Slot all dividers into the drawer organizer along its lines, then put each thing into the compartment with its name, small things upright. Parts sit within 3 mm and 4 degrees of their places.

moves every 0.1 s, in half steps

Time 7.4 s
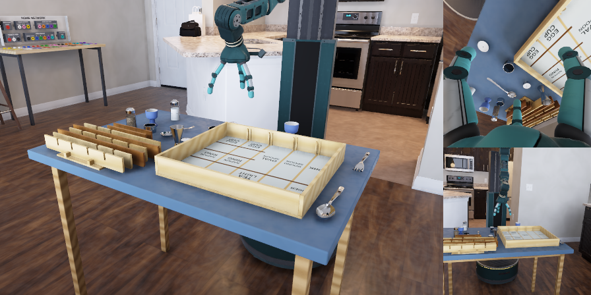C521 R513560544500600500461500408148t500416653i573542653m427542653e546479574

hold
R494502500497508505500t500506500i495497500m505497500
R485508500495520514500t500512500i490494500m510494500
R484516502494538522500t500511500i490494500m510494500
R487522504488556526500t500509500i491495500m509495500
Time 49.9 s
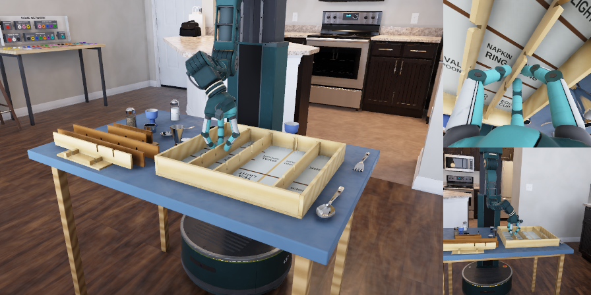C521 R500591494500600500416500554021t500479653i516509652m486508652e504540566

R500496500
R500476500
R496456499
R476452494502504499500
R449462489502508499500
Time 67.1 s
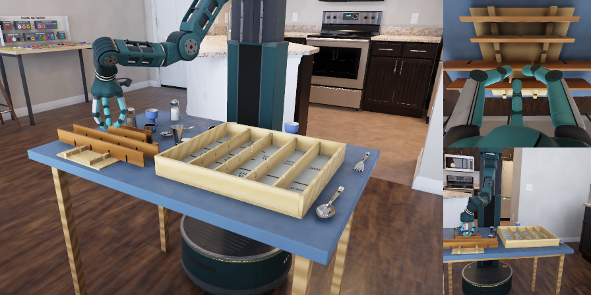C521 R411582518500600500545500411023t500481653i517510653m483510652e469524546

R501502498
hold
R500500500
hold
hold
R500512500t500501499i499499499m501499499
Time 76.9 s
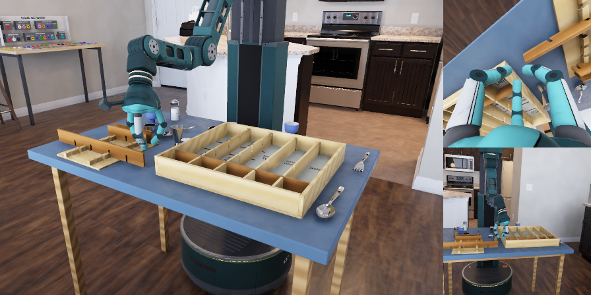C521 R446581473502600509512491599023t500481652i517510653m483510652e484527540

R394502567499532502500
R395502570499532504500
R398500576497534505500
R401498577495534504500
R407498575493532504500
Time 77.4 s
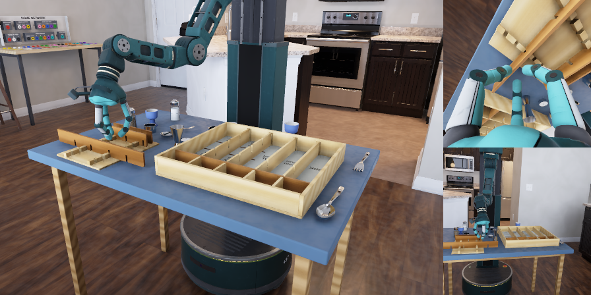C521 R419581492502600505541495591023t500481652i517510653m483510652e475528548

R415500569493530504500
R436508553493522504500
R458514536495514504500
R482512517
R495504504500502500500
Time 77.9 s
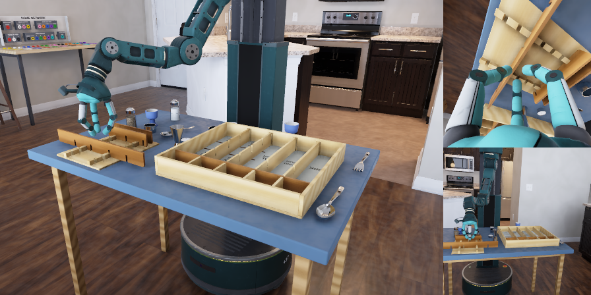C521 R407583503500600500554500584023t500481652i517510653m483510652e471529555

hold
hold
R501512502501500502500t500503500i497499500m502499500
R501524502501502502500t500503499i495497498m504497498
R501530502t500511495i485491492m514492493
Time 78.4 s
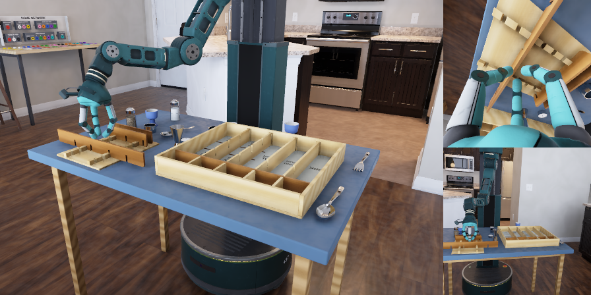C521 R407586503500600500555500583016t500484652i514508652m486508651e471529555

R500528500t500502499i497498498m502499499
R500524500t500507497i492495496m508496496
R500520500t500495503i507504504m494503504
Rt500495503i508504504
R502512501t500494503i509505505m493504504
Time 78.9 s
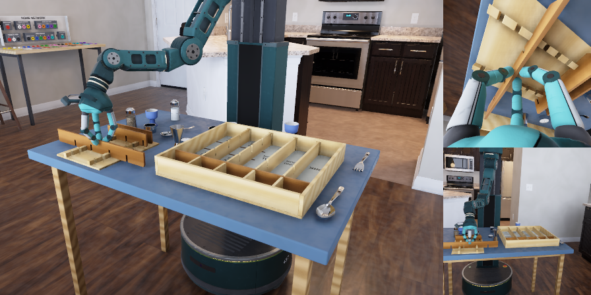C521 R407591503500600500555500583015t500484652i513508652m487508652e471529554

Ri505503502
Rt500499500i501500500m499501500
Rt500501500
Ri498499500
hold
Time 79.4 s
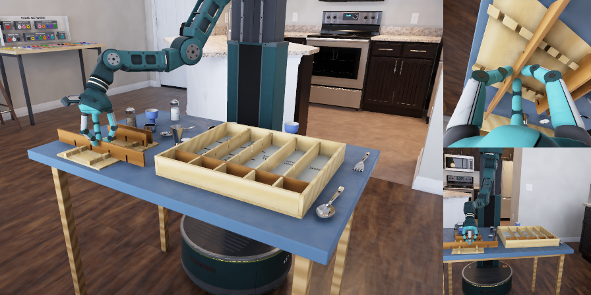C521 R407591503500600500555500583018t500483653i515509653m485509652e471529554

Rt500501500
Rt500506500i495497500m504498501
Rm504498500
R500500500t500506499i495497499m504497500
Rt500501499i499499499m505497499
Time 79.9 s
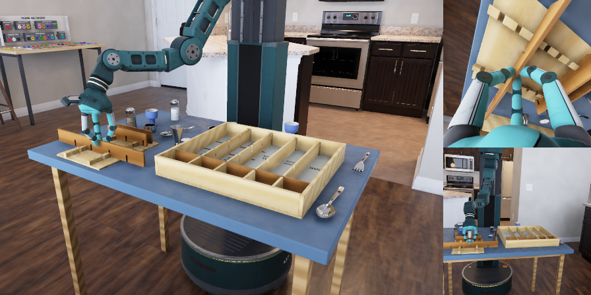C521 R407591503500600500555500583010t500487653i511507653m488507653e471529554

Rm505497500
Rm505497499
Rm506497499
Rt500503499i498499499m503498498
Rt500516492i482490489m519489487
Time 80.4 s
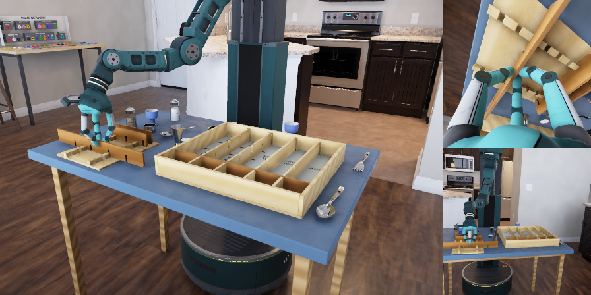C521 R407591503500600500555500583007t500486653i510506652m492505653e471529554

Rt500527483i470482475m531482473
Rt500534476i467481468m536479464
Ri468482468m534480466
R500486500t500533477i468482469m534480465
R500464500
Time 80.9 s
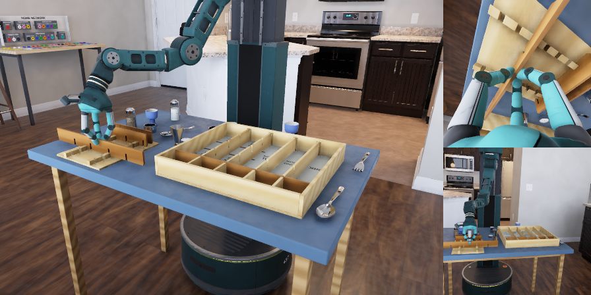C521 R407589503500600500555500583000t500487653i505503649m495503651e471529554

R499446498502496501500
R503434495504492501500
R507442488513472501500
R513464478524448504500
R517482470531428506500
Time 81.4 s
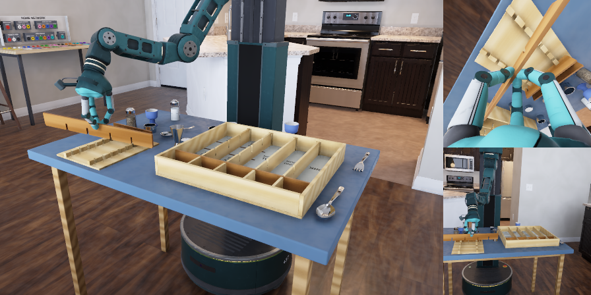C521 R409576500496599512531490595000t500487653i505503649m495503651e469526551

R520488466533420506500
R522488461531416506500
R524490460527414509500
R528492459525414510500
R530496459524414510500
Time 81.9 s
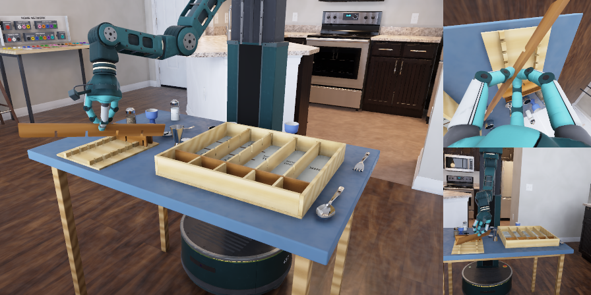C521 R414574490472592526459464584000t500487653i505503649m495503651e468519539

R534500457522414511500
R538504458520414513500
R545508459518414514500
R549512460517414516500
R555514460515412517500
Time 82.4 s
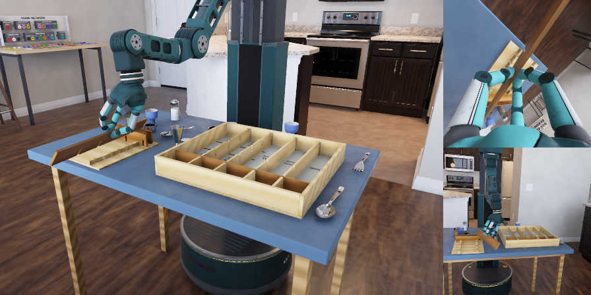C521 R425576479445583507420445524000t500487653i505503649m495503651e477521534

R559514459512412515500
R565512457506412513500
R569508458501410512500
R574504459499410511500
R578500460496410507500
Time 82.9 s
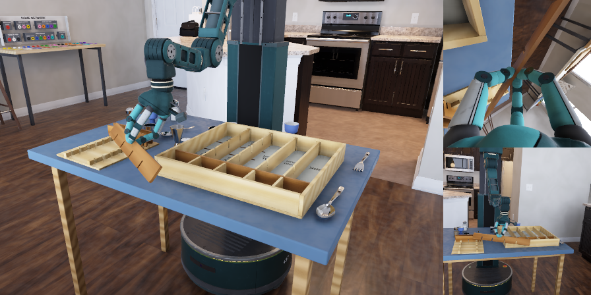C521 R443578466447577463435436459000t500487653i505503649m495503651e489529539

R583498463495410504500
R587496468495410504500
R589496476496410501500
R589496484500410500500
R587496493504410501500
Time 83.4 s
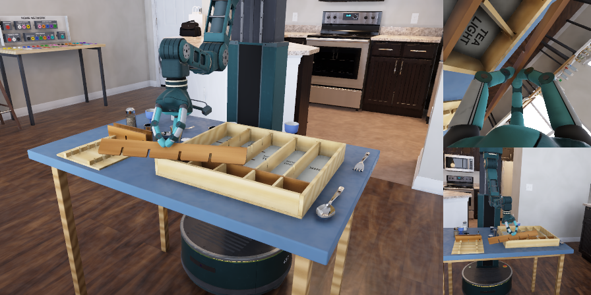C521 R468577459491575434486434426000t500487653i505503649m495503651e494532544

R586496497506408500500
R584494502507408502500
R577492508510410506500
R572490513511412509500
R568486514512412513500
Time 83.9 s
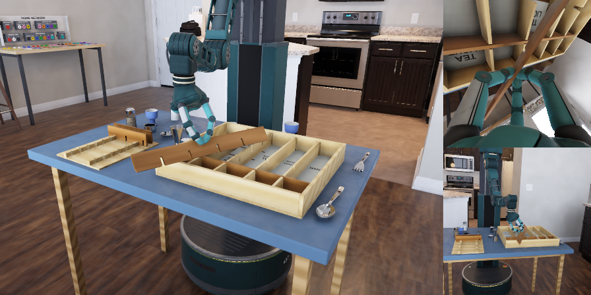C521 R490575461536581454549441436000t500487653i505503649m495503651e496530539

R564486515511412518500
R561486517512412522500
R557488518509412525500
R554488516507412525500
R552490517503414526500
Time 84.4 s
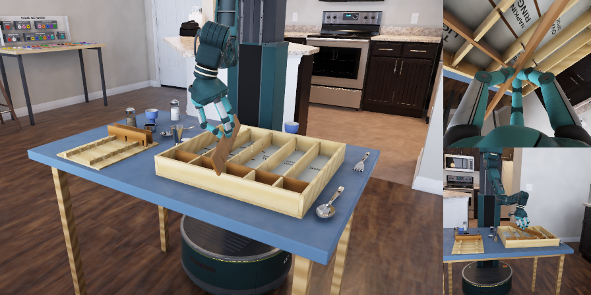C521 R505572466539592494592461492000t500487653i505503649m495503651e503527533

R552492515497414528500
R549496511493416529500
R548498510492416531500
R546498508490418532500
R543498507488420532500
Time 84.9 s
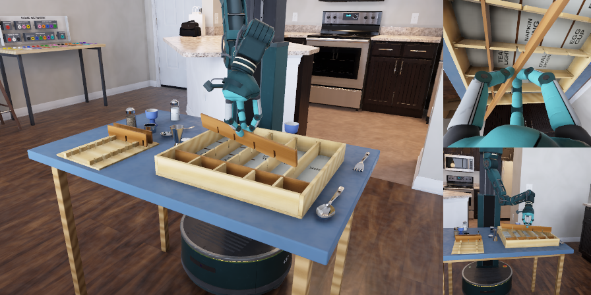C521 R517571469509599507577488562000t500487653i505503649m495503651e514530537

R536500504487432528500
R528506503489450522500
R517514502493470512500
R506520500
R500518500
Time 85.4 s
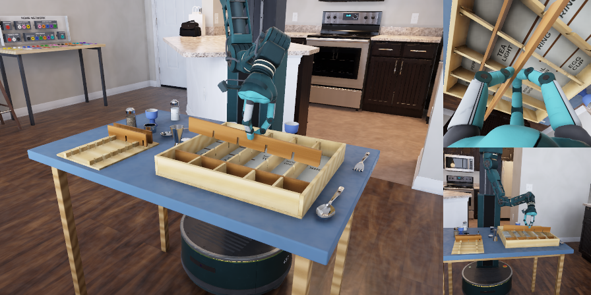C521 R522574470493600501554503584000t500487653i505503649m495503651e518534545

hold
R498500501500500500500
hold
hold
R500500500499500498500
R501500502500500494500
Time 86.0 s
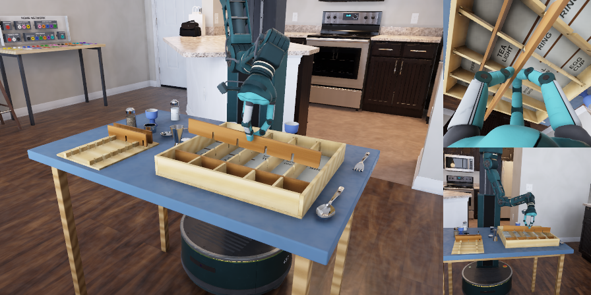C521 R522575470494600501554503584000t500487653i505503649m495503651e518534546

R499506502
R499514502
R500520500
R504518499
R502518499499500498500
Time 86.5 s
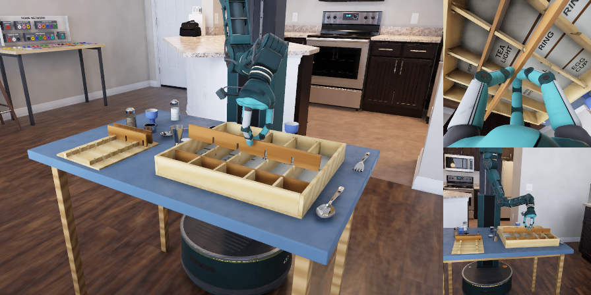C521 R522578470496600501554501584000t500487653i505503649m495503651e517534546

R500522500496500495500
R498526501496500495500
R498526501
R499526502
R499526502
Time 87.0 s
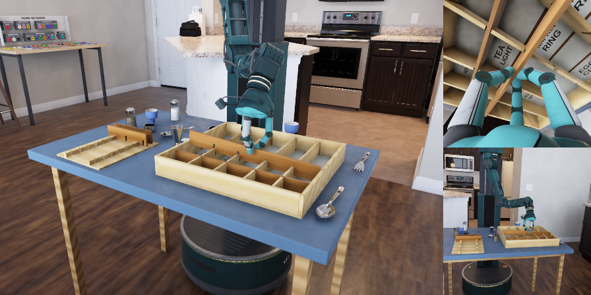C521 R522585470499600500554501584000t500487653i505503649m495503651e516535548

R499530502
R498532501
R498526501
hold
hold
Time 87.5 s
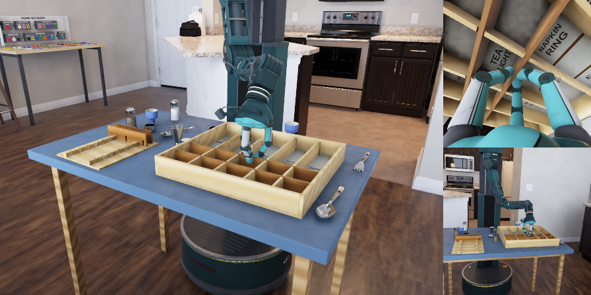C521 R522591470499600499554501584000t500487653i505503649m495503651e516535549

Rt500532478i470482471m533481467
Rt500523485i479488482m523487479
Rt500506495i497498497m503498495
Rt500495500i510506503m490506501
R500502500t500494500i511506503m489506502
Rt500494501i511506504m490506503
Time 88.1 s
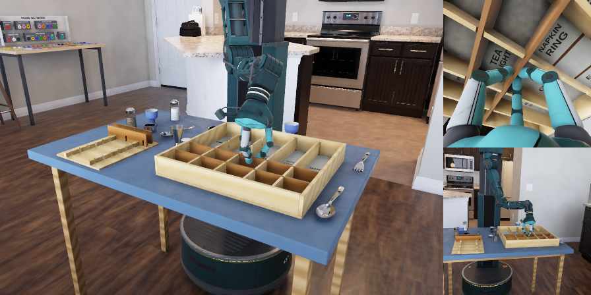C521 R522591470499600500554501584013t500483652i512507651m488507651e516535549

Rt500497501i506503502
Rt500500501
R499494502t500501500i503502501m499500500
R499474502
R494456502499502498500
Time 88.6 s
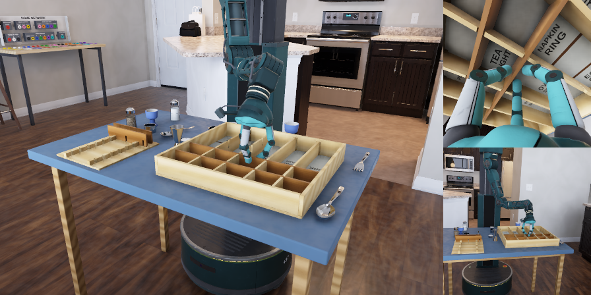C521 R522589470499600500554501584023t500481653i517510653m483510653e516535549

R472454506500512500500i500500499
R444466513502526499500i499500500
R413478522504542499500
R390484528504552499500
R379490533504556499500
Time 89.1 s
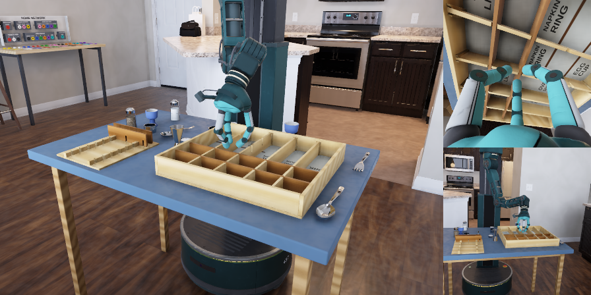C521 R504581474500600501575499566023t500481653i517510653m483510653e511536550

R375492536504556499500
R378494538502558501500
R380496539501558502500
R379498544501556502500
R381498549501556502500
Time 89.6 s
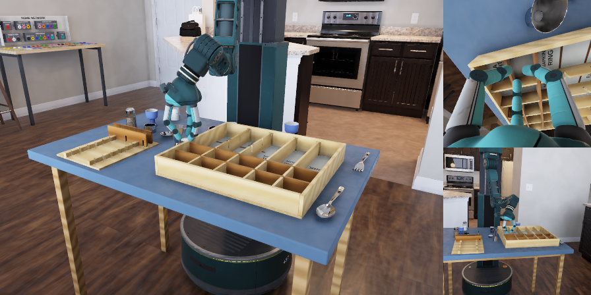C521 R472580485502600502598498519023t500481653i517510653m483510653e502536550

R387498558501558502500
R394500568501560502500
R402502581501560502500
R408502590502560501500
R416502596502558501500
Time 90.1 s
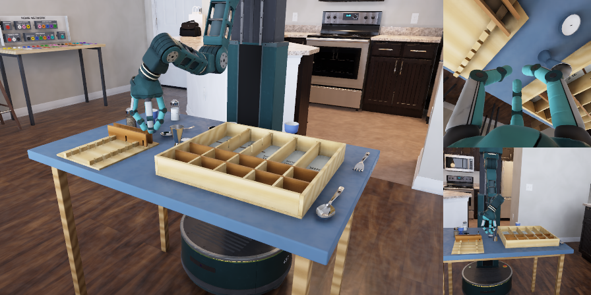C521 R444580504503600501594498465023t500481653i517510653m483510653e492536553

R419502599502558501500
R424502602502560501500
R427500603501560502500
R431500598501556504500
R439504587501552504500
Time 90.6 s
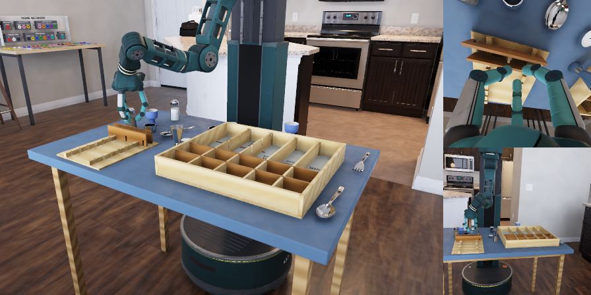C521 R424580531502600500562499422023t500481653i517510653m483510653e484535559

R454512567501540504500
R470516543501524502500
R487510520501510502500
hold
hold
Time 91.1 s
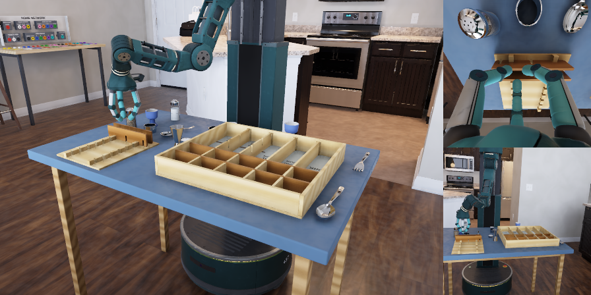C521 R417582541500600499545499411023t500481653i517510653m483510653e480534561

R501502498t500501500i499499500m501500500
R501514498t500502499i496498498m503498499
R501524498502500499500t500509496i488493494m511494494
R502530499t500502499i497498499m502499499
R500528500t500506497i492495496m508495496
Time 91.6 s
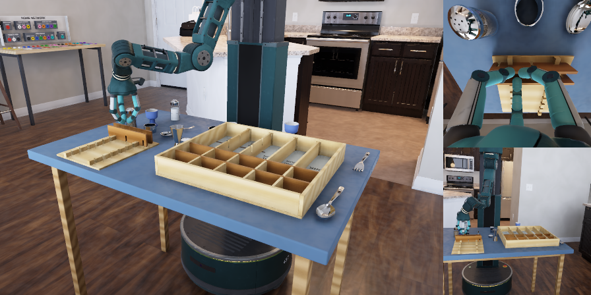C521 R417587541500600500545500411008t500486650i509505649m489506649e480534561

R500526500t500497502i505503503m496502503
R500520500t500501500i498499499m502499499
R500516500t500496503i506504504m495503504
R500508500i505503503m496502503
Ri506503503
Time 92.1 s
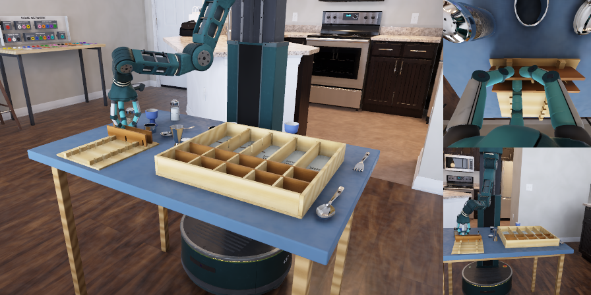C521 R417591541500600500545500411015t500484652i513508652m487508652e480535561

Rt500499500i502501500
R500500500m497501501
R500486500
R500470500i499500500
R500460500m500500499
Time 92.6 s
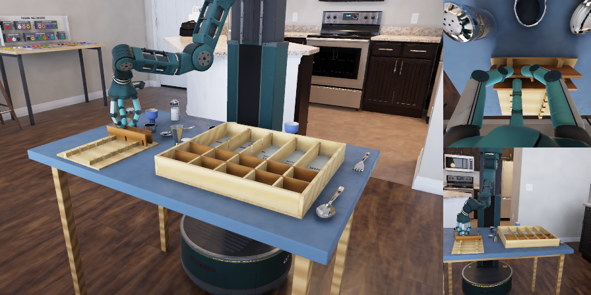C521 R418588541500600500545500411019t500483652i515509652m484509654e480535561

R500460500m501499499
R500474500
hold
hold
hold
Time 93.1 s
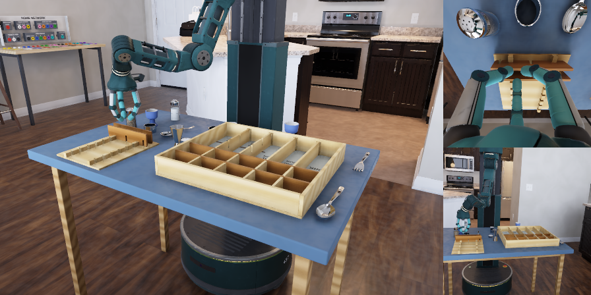C521 R418582541500600500545500411018t500483652i515508653m485509653e480534561

R480500503500502500500
R465500508
R473500507
R490502503
hold
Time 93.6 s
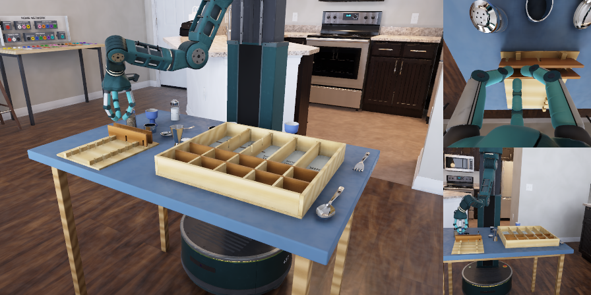C521 R412583542500600500544500410018t500483652i515508653m485509653e476533560

hold
hold
hold
hold
hold
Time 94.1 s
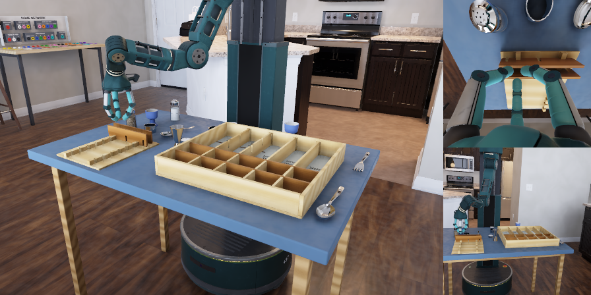C521 R413583542500600500544500410018t500483652i515508653m485509653e476533560

R500502500
R497510503498500501500
R495522505
R497528505
R498528501
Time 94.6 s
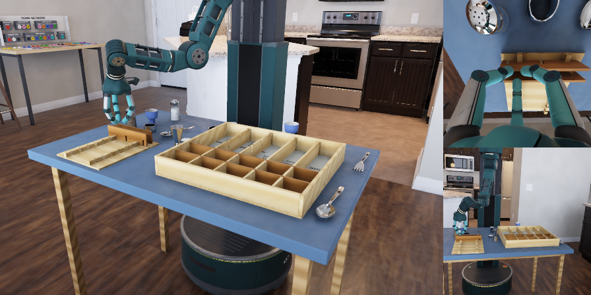C521 R412587543500600500544500410018t500483652i515508653m485509653e476533561

R500526500
R502528499
R502530499
Rt500501500i497499499m505497498
Rt500506498i492495497m510494495
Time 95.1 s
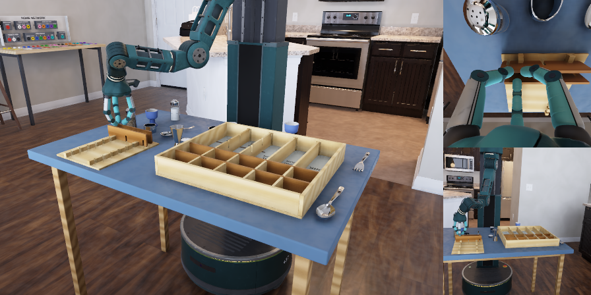C521 R412587543499600500544500410015t500484651i513508651m486508652e476533560

R495504497500500500500t500510496i486492493m516491491
R499502496499500498500t500509496i488493493m514492491
Rt500507497i491495494m509495494
Ri491495495
hold
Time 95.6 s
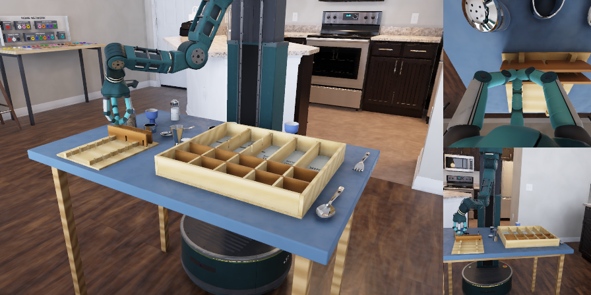C521 R411588542499600500544500410000t500492648i506504648m494503648e476533560

Rt500491505i508505505m491505505
Rt500491504
hold
Rt500493503i506503503
Rt500494503i506503502
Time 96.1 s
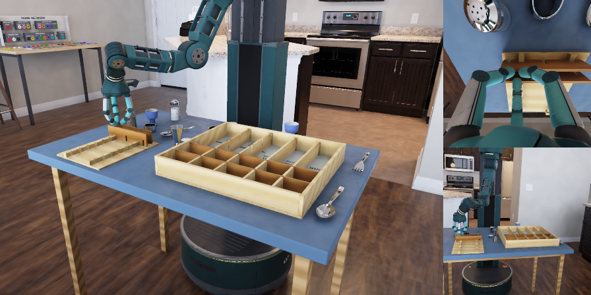C521 R411587542499600500544500410013t500485651i511507651m486508653e476533560

R500496500
R500482500t500495502i505503502
R500466500i502501501
R500458500t500501500i499499500
R500468500t500503499
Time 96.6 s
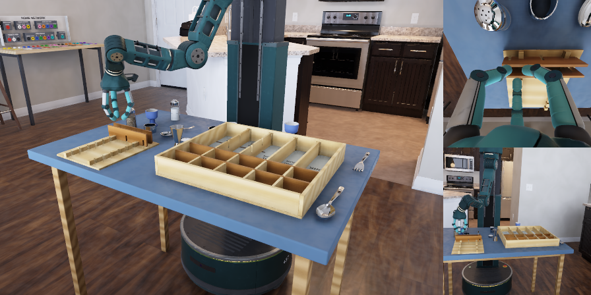C521 R411581543499600500544500410021t500480654i516509653m485508653e476533560

R500484500
hold
hold
hold
hold
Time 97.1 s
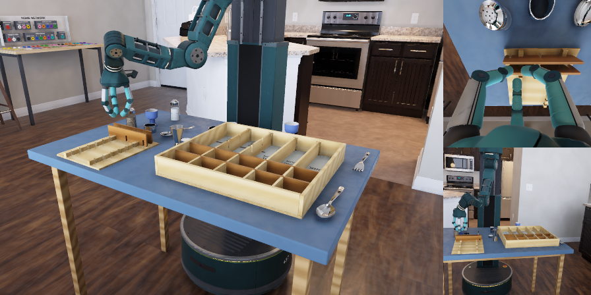C521 R411579543499600500544500410018t500483653i515509653m485508653e475532560

hold
hold
hold
R513508496
R527514493
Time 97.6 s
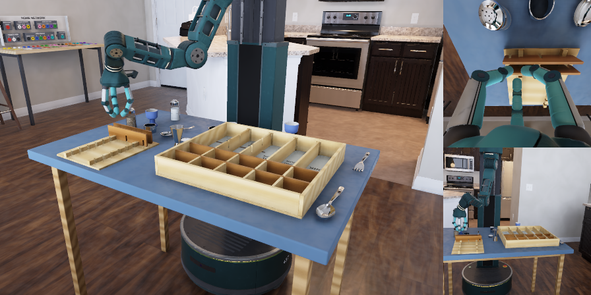C521 R412580542499600500544500410018t500483653i515509653m485508653e476533560

R531516492501500498500
R527512493
R515508496
hold
hold
